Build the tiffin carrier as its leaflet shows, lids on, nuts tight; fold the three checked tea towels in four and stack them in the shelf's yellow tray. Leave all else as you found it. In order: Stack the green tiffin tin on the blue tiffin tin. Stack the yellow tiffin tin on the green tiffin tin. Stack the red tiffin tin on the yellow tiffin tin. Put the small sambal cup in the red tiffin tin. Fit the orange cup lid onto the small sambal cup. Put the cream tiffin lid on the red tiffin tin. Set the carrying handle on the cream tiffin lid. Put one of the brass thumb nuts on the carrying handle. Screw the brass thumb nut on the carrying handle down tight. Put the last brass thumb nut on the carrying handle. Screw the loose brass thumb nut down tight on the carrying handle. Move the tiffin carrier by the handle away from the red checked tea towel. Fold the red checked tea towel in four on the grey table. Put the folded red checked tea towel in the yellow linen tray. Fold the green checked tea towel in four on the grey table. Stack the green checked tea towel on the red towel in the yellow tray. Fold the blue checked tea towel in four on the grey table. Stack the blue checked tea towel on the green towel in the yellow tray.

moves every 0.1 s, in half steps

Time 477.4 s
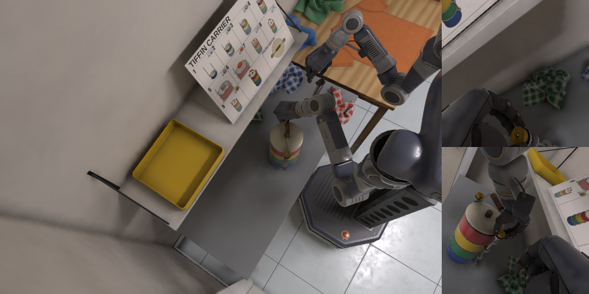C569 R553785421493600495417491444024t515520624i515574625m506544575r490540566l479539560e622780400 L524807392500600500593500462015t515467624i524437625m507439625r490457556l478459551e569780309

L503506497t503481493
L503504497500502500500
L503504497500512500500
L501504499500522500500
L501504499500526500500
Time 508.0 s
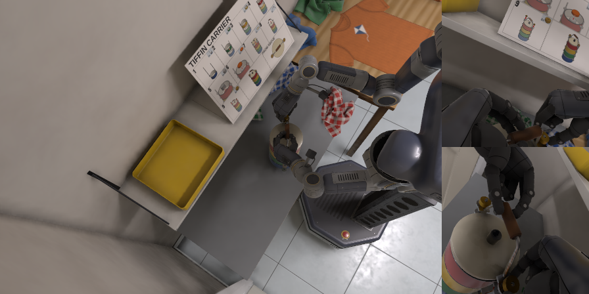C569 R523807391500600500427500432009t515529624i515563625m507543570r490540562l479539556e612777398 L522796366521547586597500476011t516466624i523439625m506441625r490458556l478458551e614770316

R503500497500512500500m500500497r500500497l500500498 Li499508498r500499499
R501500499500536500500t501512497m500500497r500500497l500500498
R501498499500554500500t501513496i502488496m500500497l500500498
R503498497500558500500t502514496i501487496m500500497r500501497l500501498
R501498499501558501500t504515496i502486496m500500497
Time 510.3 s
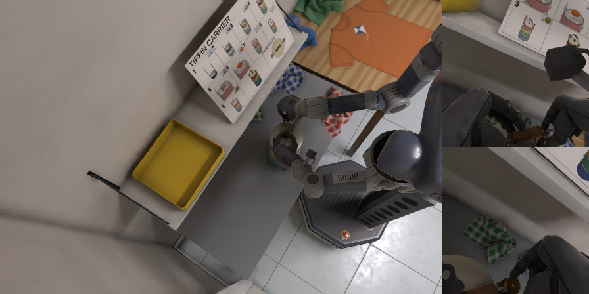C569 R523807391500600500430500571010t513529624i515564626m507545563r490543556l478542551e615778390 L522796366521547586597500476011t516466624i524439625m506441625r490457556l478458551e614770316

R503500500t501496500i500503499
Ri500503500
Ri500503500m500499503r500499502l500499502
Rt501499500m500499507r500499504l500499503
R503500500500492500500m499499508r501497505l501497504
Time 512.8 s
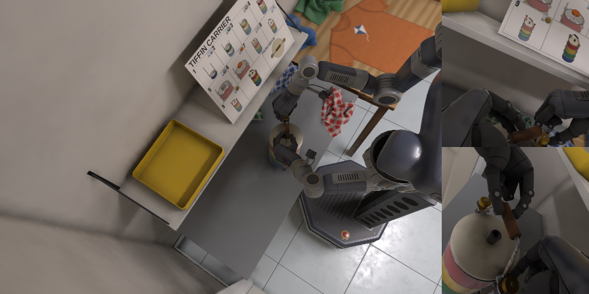C569 R523807391500600499427500432010t515529625i515563626m506543574r490540566l479539559e612777399 L522796366521547586597500476011t515466624i524440625m507441625r490457556l478458551e614770316

Rt501512496i502489496m500500498r500500498l500500498
Rt502517494i503483494m500500497r500500497
Rt502517495l501500497
Rm500500497r500500497
Rm500500497r500500497l501501498
R503498500500512500500m500500497l500500498
R501498499500536500500m500500497r500500497l500500498
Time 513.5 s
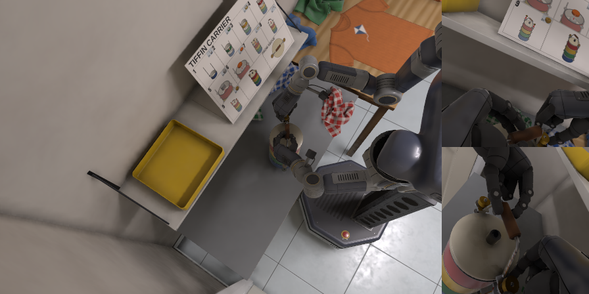C569 R523807391500600499424500435008t515530624i516561625m507543569r490540561l479540555e613778399 L522796366521547586597500476011t516466624i524440625m507441625r490457556l478458551e614770316

R503498497501552499500 Lt500481493i499507498
R504498499500558500500m500500497r500501497l500501498
R503498500501560501500
R501498499501558501500t506517495m500500497r500501498l500501498
R501498499500558500500
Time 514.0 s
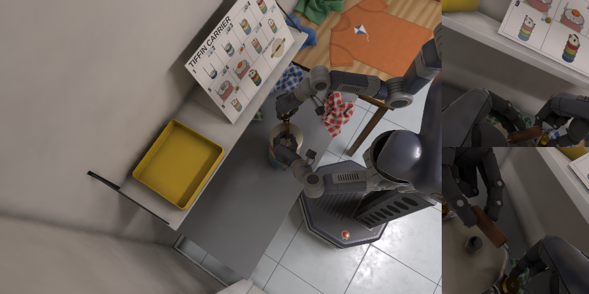C569 R523807391500600500402500482008t512530624i516561625m507543565r490541558l479541552e622780396 L522796366521547586597500476011t516466624i524440625m507441625r490457556l478458551e614770316

R501498499500558500500m500501498r499501498
R501498499500560500500l500501499
R503498497500560500500
R503498497500558500500
R500498497500558500500e478496482
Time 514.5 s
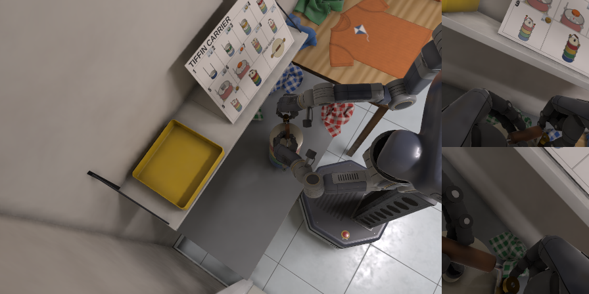C569 R523807391500600500405500531008t513530624i516561625m507544563r490542556l478542551e622780394 L522796366521547586597500476011t515466624i524440625m507441625r490457556l478458551e614770316

R500498497500560500500t507517495i502485495m500501499r500501500
R502498496500560500500
R502498496500546500500
hold
R503498497499506499500
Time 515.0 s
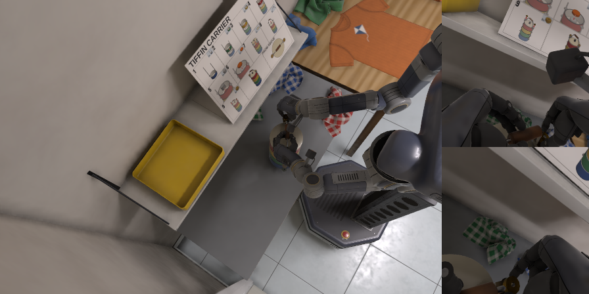C569 R523807392500600500430499571009t513530624i516562625m507545562r490543556l478542551e616778390 L522796366521547586597500476011t516466624i524440625m507441625r490457556l478458551e614770316

hold
hold
R500498497t504509498i501492498
Rt499500500i500499500
Rt500498500i500501500
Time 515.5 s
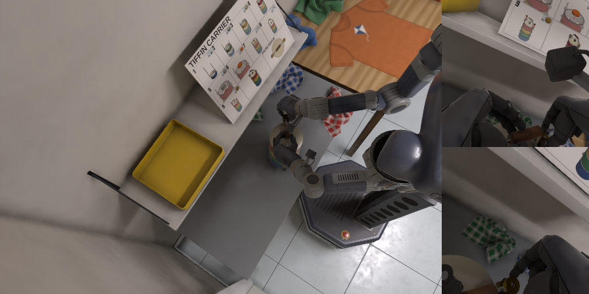C569 R523807391500600500431500572010t512529624i516563626m507545562r490543556l478542551e615778390 L522796366521547586597500476011t516466624i524440625m507441625r490457556l478458551e614770316

Rt501497500i500503500
Rt501497500i500504500
Rt501496500i500505500m500499503r500499502l500499501 Lt501481493i499506498m498512494
Rt501498500i499504500m500498507r500497503l500500503
Rm500498508r500498506l500499504
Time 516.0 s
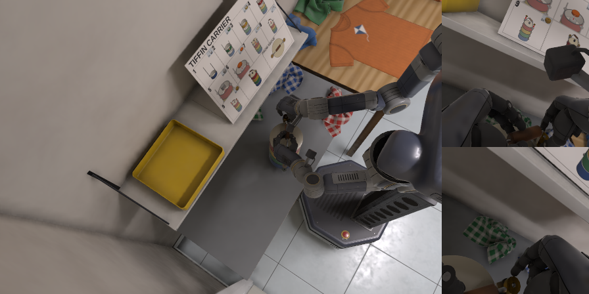C569 R523807391500600500431500572017t514524624i516568626m507544567r490541558l478541553e615778390 L522795366521547586597500476011t515466624i524440625m505441625r490457556l478458551e614770316

Rt501500500m500499507r500499504l501497504 Lm500511495
Rt501500500m500500502r500500503l501498505
R503500500500490500500m500500502r500500502
R503500500500476500500m499500502r500500502
R503500500500458500500r500500502l500500502
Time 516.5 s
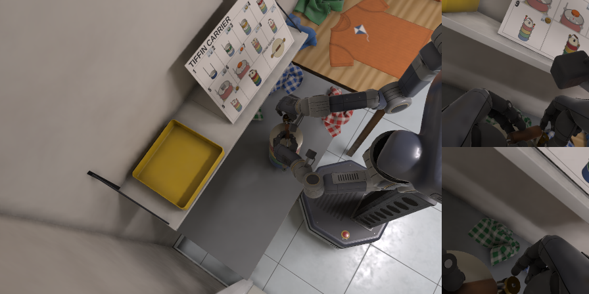C569 R523807391501600500422501563017t515524624i515569626m506543572r490540563l478539558e617779391 L522796366521547586597500476011t515466624i524440625m505441625r490457556l478458551e614770316

R503500500500440500500m500500502r500500502
R503498500500430500500m500501502r500500502
R503498500500426500500
R503500500501426501500r500500501
R503498500500426503500
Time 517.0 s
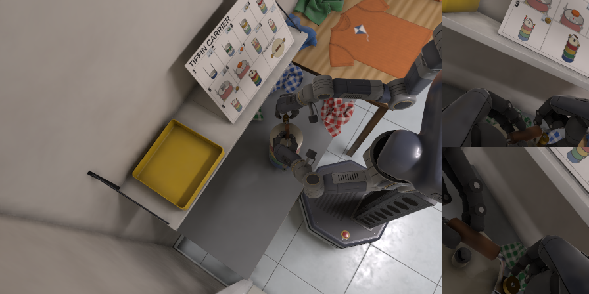C569 R523807391501600500400501508017t515524624i515569626m506544574r490540566l478539560e622780395 L522796366521547586597500476011t515466624i524440625m505441625r490457556l478458551e614770316

R503498500500426500500
R501500499500424500500
R501500499500424500500
R501498499500426500500
R501498499499442501500
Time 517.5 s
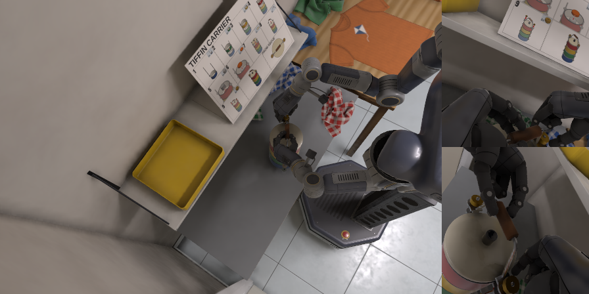C569 R523807391500600500422500437017t515524624i515569626m506544574r490540566l478539560e614778398 L522796366521547586597500476011t515466624i524440625m505441625r490457556l478458551e614770316

R503498500499472501500
hold
hold
Rt500505500i500494500
R501500499
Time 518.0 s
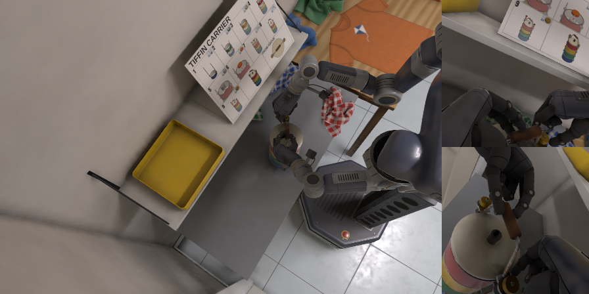C569 R523807391500600500427500432014t515527624i515567626m506544574r490540566l478539560e612777399 L522796366521547586597500476011t515466624i524440625m505441625r490457556l478458551e614770316

Ri500493500
Rt500504500i500495499
Rt501504499i501494498m500500499
Rt502510497i502489496m500500497r500501498l501500498
Rt502516495i503483494r500500497
Rt502517495m500500497l501501497
Rm500500497r500500497
Rm500500497r500500497l501500497
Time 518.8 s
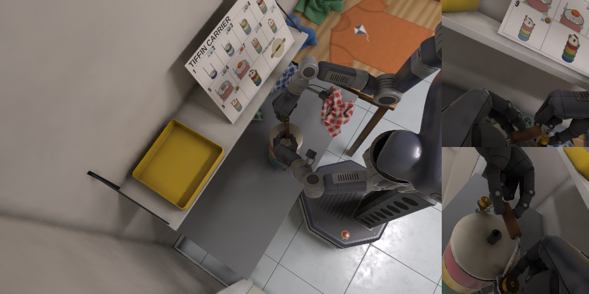C569 R523807391500600500427500432008t515530624i516562625m506544571r490540563l479540557e612777399 L522796366521547586597500476011t515466624i524440625m505441625r490457556l478458551e614770316

R501498499500512500500m500500497l500500498
R501498499500536500500m500500497r500500497l500500498
R503498500500554500500m500500497l500500498
R503498500500558500500
R501498499500558500500t506516495m500500497r500501498l500501498
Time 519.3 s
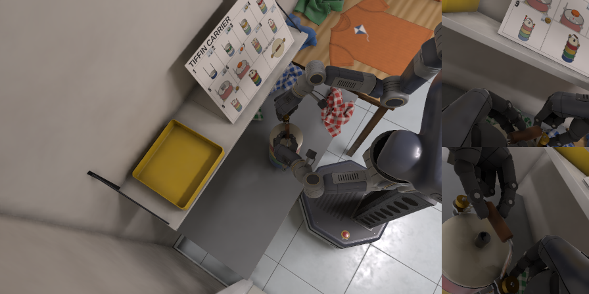C569 R523807392500600500408500461008t512530624i516562625m506544566r490540559l479540554e618779397 L522796366521547586597500476011t515466624i524440625m505441625r490457556l478458551e614770316

R502498496500558500500
R502498496500558500500
R503498495500558500500t509517495m500501498r500501498l500501499
R503498495501558501500
R500498494501558499500
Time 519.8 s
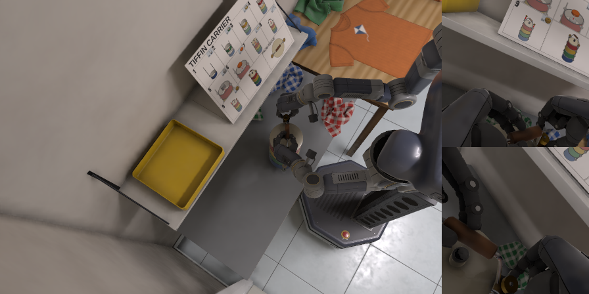C569 R523807392500600500401500515008t512530624i516561625m506545563r490542556l478541552e623780395 L522796366521547586597500476011t515466624i524440625m505441625r490457556l478458551e614770316

R500498494500558500500t508516495r499502499l500500499
R500498494500560500500
R502498493500560500500
R500498492500558500500e466490477
R499498493500544500500t509516495i502486495
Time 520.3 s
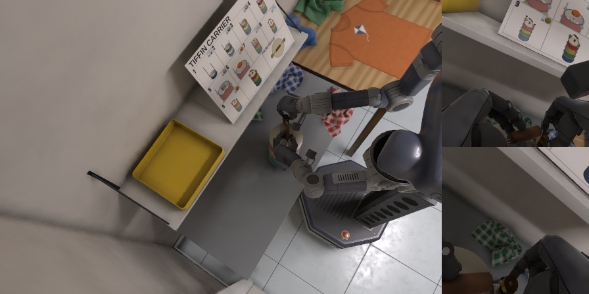C569 R523807392500600500424500565008t512530624i516561625m506545563r489543556l478541551e618779391 L522795366521547586597500476011t515465624i524440625m505441625r490457556l478458551e614770316

R500498494501522499500
Lt501482494i498507498
hold
hold
Rt503508498i501492498
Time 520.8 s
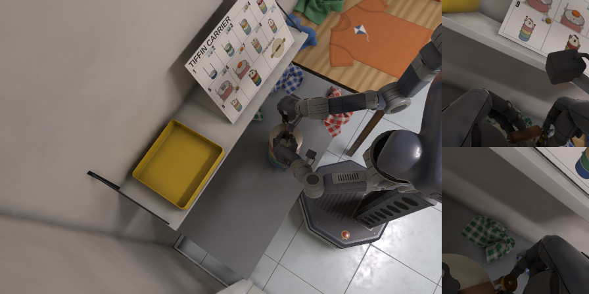C569 R523807392500600501431500572008t515530624i516562625m506545563r489543556l478541551e616778390 L522795366521547586597500477011t515465624i524440625m505441625r490457556l478458551e614770316

Rt499500500i500499500
Rt500498500i500501500
Rt500497500i500502500
Rt501497500i500503500
Rt501496500i500504500m500500502r500499502l500499501
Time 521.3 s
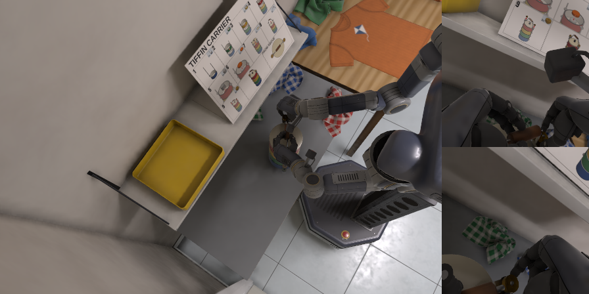C569 R523807391500600500431500572013t514528624i516565626m506545563r489543556l478541551e615778390 L522795366521547586597500476011t515465624i524440625m505441625r490457556l478458551e614770316

Ri500505499m500499506r501496504l501497503
Rr500499505l501498505
Ri500502500m500500506r500499503
Rm500500506r500500506
R501498499500492500500m500499505l500501503
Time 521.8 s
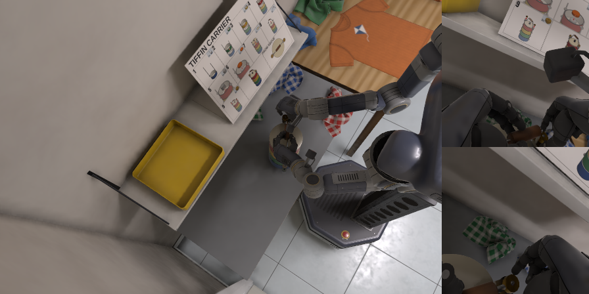C569 R523807391500600500430500572018t515524624i516570625m506544571r490541561l478539556e615778390 L522795366521547586597500476011t515465624i524440625m505441625r490457556l478458551e614770316

R500498497499476501500r500499505
R500500497499458501500r500500502l501500502
R503500500500440500500l501500501
R503500500500430500500l500500501
R503500500500426500500l500500501
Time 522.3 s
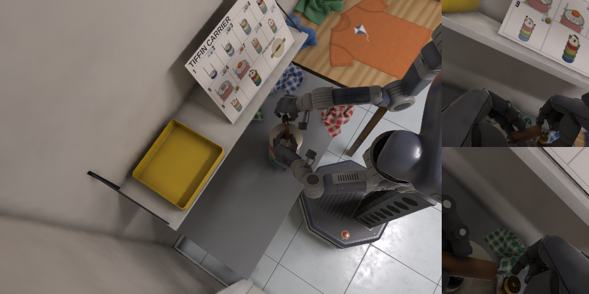C569 R523807391501600500406501535018t515524624i516570625m507543574r490540566l479540558e621779393 L522795366521547586597500476011t515465624i524439625m505441625r490457556l478458551e614770316

R503498500500426500500
R503498500500426500500
R503498500500424500500
R503498500499424501500
R503500500499426501500
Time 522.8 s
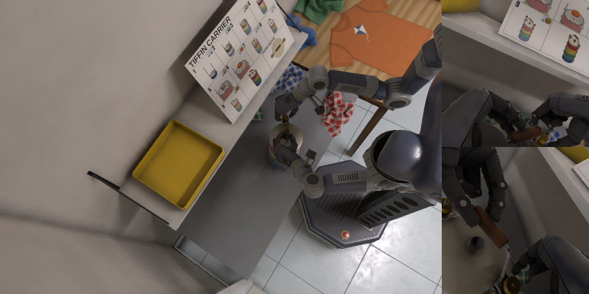C569 R523807391501600500406501466018t515524624i516570625m507543574r490540566l478540559e619779396 L522795366521547586597500476011t515465624i524439625m505441625r490457556l478458551e614770316

R503500500500426500500
R503498500501442501500 Lt500482493m501511494
R503498500500472503500
R501498499500492500500
hold
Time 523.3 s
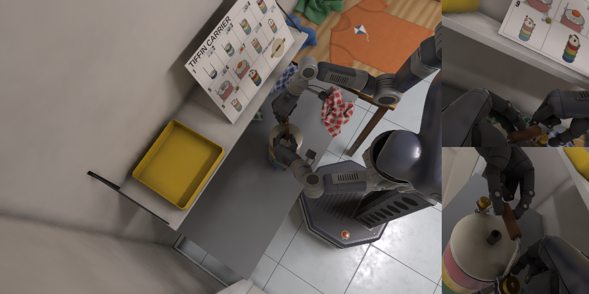C569 R523807391500600500427500431018t515524624i516570625m507543574r490540566l478540559e611777399 L522796366521547586597500476011t515466624i524440625m506440625r490457556l478458551e614770316

Rt500507500i500492500
R504500499t500501500i500498500
Rt500506499i500494498m500500499r500500498l501500499
Rt501509498i501492497m500500497r500500497l501500497
Rt501511498i501490498r500500497
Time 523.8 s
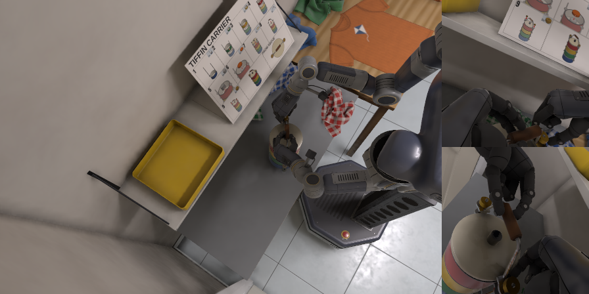C569 R523807391500600500427500431011t515528624i516564624m507543573r490540564l479540558e611777399 L522796366521547586597500476011t515465624i524439625m506440625r490457556l478458551e614770316

Rm500500497r500500497
Rm500500497r500500497l500500498
Rt501511498i501492498m500500497l500500498
R503500500500514500500i501491497m500500497r500500497l500500498
R503500500500538500500t501511497m500500497l500501498
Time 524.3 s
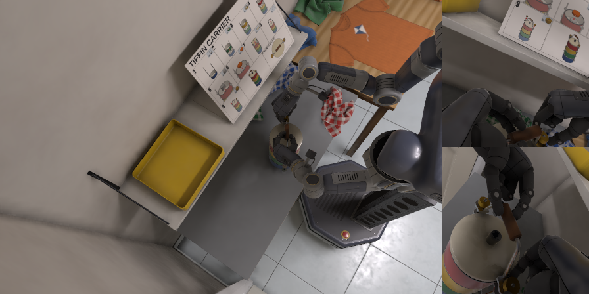C569 R523807391500600500424500435009t515529624i516563625m507543568r490540560l479540554e612777398 L522796366521547586597500476011t515465624i524439625m506440625r490457556l478458551e614770316

R501500499500552500500m500500497r500501497l500501498
R501500499500558500500
R503498500500558500500t503509498i500494499m500501497r500501498l500501498
R503498500501558501500t505510498i501493499
R501500499501558501500t505509498i500494499r499501499
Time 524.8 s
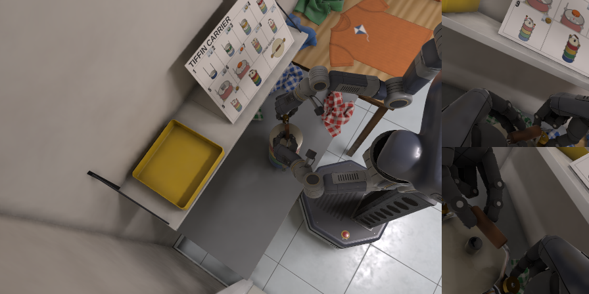C569 R523807391501600500402501482009t512530624i516562625m507544563r490541557l478541552e621779396 L522796366521547586597500476011t515465624i524439625m506440625r490457556l478458551e614770316

R503500497499558501500t505508498i500495498m500501499
R503498497499560501500t506509498i501494498r500501499
R501500499500560500500t506510498i501492498r500502499
R501500499500558500500t505511498
R501498499500558500500
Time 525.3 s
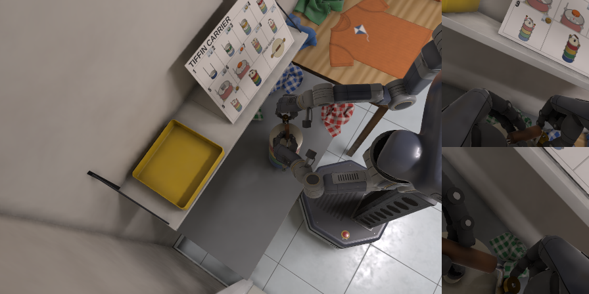C569 R523807391500600500407500536009t513530624i516562625m507545562r490543556l478541551e621780394 L522796366521547586597500476011t515465624i524439625m506440625r490457556l478458551e614770316

R501498499500560500500
R501500499499560499500t505510497i501491497e466492477
R501500499499546499500
R503498497501522499500
R503498497
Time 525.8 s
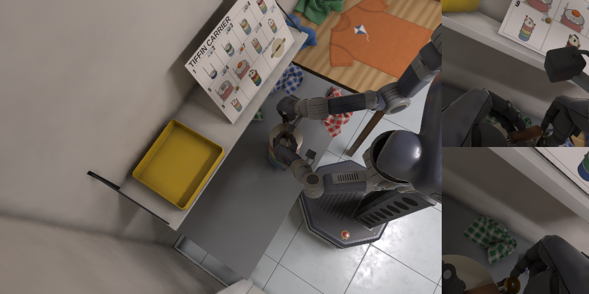C569 R523807391500600500430500571009t513530624i515563625m507545562r490543556l478541551e615778390 L522796366521547586597500476011t515465624i524439625m506440625r490457556l478458551e614770316

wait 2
Rt503505499i501495499
Rt500499500i500499500
Rt500498500i500501500
Rt500497500i500503500
R503500500t500497500i500503500
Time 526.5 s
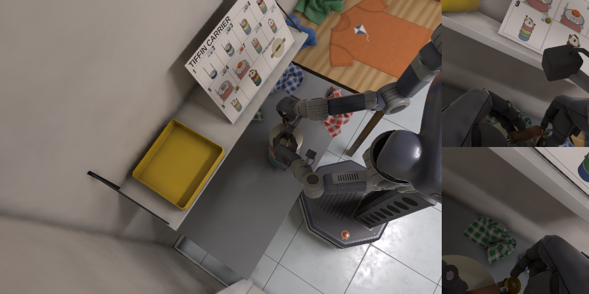C569 R523807391500600500430500572012t513528624i515565625m507545562r490543556l478541551e615778390 L522796366521547586597500476011t515465624i524439625m506440625r490457556l478458551e614770316

hold
Rt501498500m500499503r500499502l500499501
Ri500501500m500499506r500500504l500499504
R503500500500492500500t502499500i500501500m500500507r500499504l500499503
R503500500500478500500i500501500m499500506r500497504l501499505
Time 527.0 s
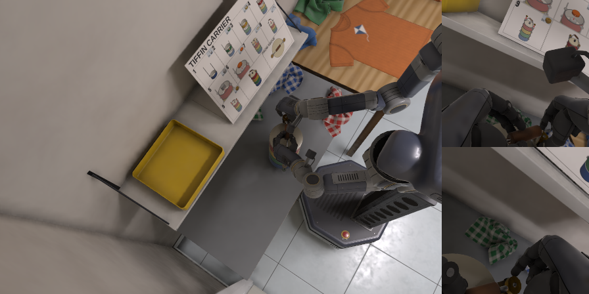C569 R523807391501600500427500568016t514525624i515568625m507544569r490542560l478540554e615778390 L522796366521547586597500476011t515465624i524439625m506440625r490457556l478458551e614770316

R503500500499458501500i500501500m499501504r500497504l500500503
R503500500499440501500m500500502r500499504l500500503
R503498500500430500500m500500502r500501503l500500502
R503498500500426500500m500500502r500500502 Lt501482493
R503500500500426500500r500500502
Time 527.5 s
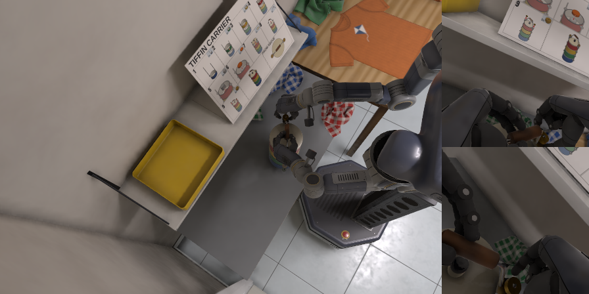C569 R523807391501600500402501522016t515525624i515569625m506544572r490541565l478540558e622780394 L522796366521547586597500476011t515465624i524439625m506440625r490457556l478458551e614770316

R503500500500426500500m500500502l501500501
R503498500500424500500
R503498500499424501500m500499501l501499501
R503500500499426501500
R501498499501426501500
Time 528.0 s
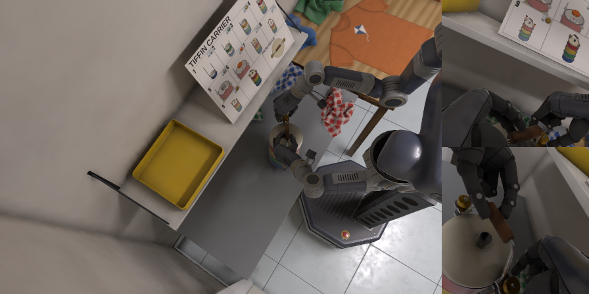C569 R523807391501600500415500447016t515525624i515569625m506543574r490540566l479539560e617779397 L522796366521547586597500476011t515465624i524439625m506440625r490457556l478458551e614770316

R501498499501442501500
R503498500500472500500
hold
hold
R504500499500500500500t500504500i499495500
hold
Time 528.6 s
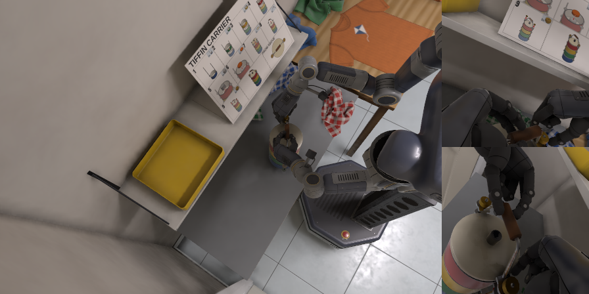C569 R523807391500600500427500432016t515525624i515569625m506543574r490540566l479539560e612777399 L522796366521547586597500476011t515465624i524439625m506440625r490457556l478458551e614770316

Ri500495500
Rt500498500i501495500
R501498499t501503499i501496499
Rt501508499i501493498m500500497r500500497l500500498
Rt500506499i500496498
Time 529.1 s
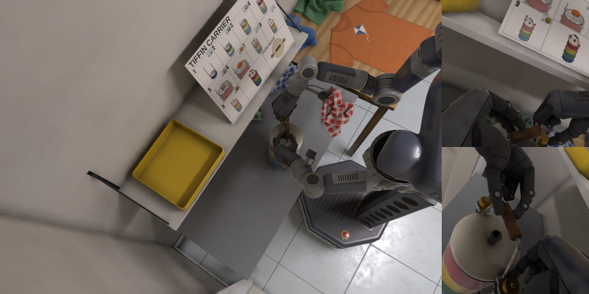C569 R523807391501600500427500432010t515528624i516562625m506543573r490540565l479539559e611777399 L522796366521547586597500476011t515465624i524439625m506440625r490457556l478458551e614770316

Rt500506499i500496499m500500497r500500497l501500497
Rm500500497r500500497l501500497
Rt501506499i501495499m500500497r500500497
R501500499500514500500m500500497r500500497l500500498
R501500499500536500500
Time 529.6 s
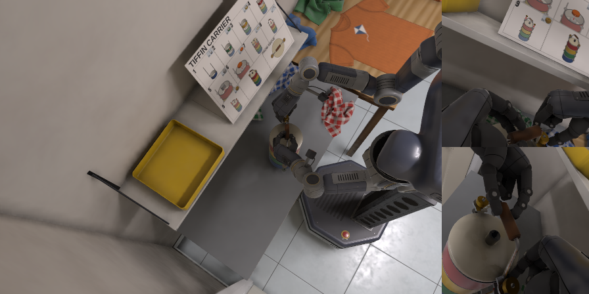C569 R523807391501600500422501438010t514527624i516562625m506544568r490540560l479539555e612777398 L522796366521547586597500476011t515465624i524439625m506440625r490457556l478458551e614770316

R503498500500552500500i500496499m500500497r500501498l500501499
R503498500500558500500t502508498i500495498l500501499
R501500499501560501500t503507499i500496499m500501498l500501499
R503500497501558501500t504506499r499501499l500501499
R503498497500558500500t504507499i501496499
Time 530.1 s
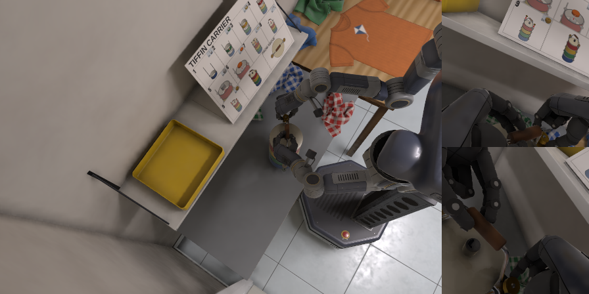C569 R523807391501600500401501487010t514528624i516562625m507544565r490541559l478541553e621780396 L522796366521547586597500476011t515465624i524439625m506440625r490457556l478458551e614770316

R503498497500558500500i500495498l500501499
R501498499501558501500t502505499i500496499r500501499
R501500499500560500500t503505499
R501500499500560500500t503505499i500497500
R501498501500558500500m500500501r500500501l501499501
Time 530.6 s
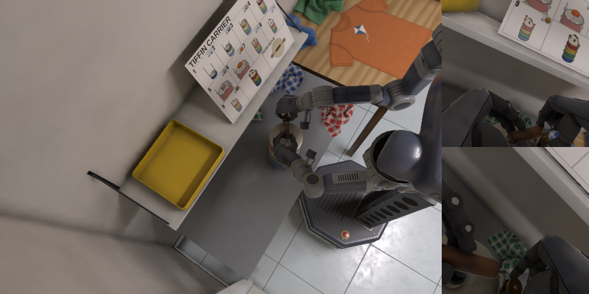C569 R523807390501600500409501541009t516529624i516561625m507544565r490542558l478541552e621780394 L522796366521547586597500476011t515465624i524439625m506440625r490457556l478458551e614770316

R503498503500558500500
R503500503500560500500i500498499e471492477
R501500501501546501500 Lt502483494i499508497m499513494
R503498500500522500500
R503498500500506500500t501506499i500496499
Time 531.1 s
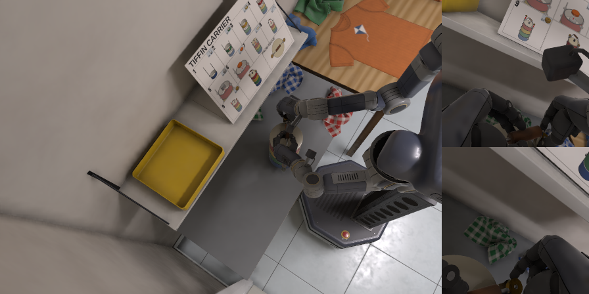C569 R523807391500600500430500572010t515528624i515562625m507545566r490542559l479540553e615778390 L522796366521547586597500476010t516465624i525440625m505440625r490457556l478458551e614770316

Ri501495499
Rt502507499 L503498497
Rt501503499i500498499
Rt500500499i499500500
R503498500t500498500i500502500
R503496500t500497500i500503500
R503494500500492500500t500499500i500502500
R501496499500478500500t500498500i500502500
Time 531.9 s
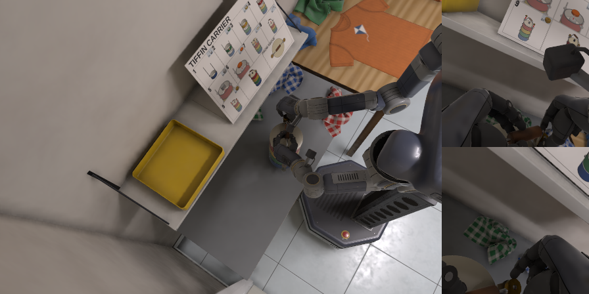C569 R523807391500600500429500570014t515525624i516564625m507545566r490542559l479540553e615778390 L522796366521547586597500476010t516465624i525440625m505440625r490457556l478458551e614770316

R503498500500470500500t500491500i499511500m500500502r500500502l500500502
R503496500500466500500i499512500m500501503r500499505l500500503
R503494500500466500500t500494500m500501504l500500503
R504492499499466501500i500504500m500499505r500499504
R504494499499468501500r500499503l500500502
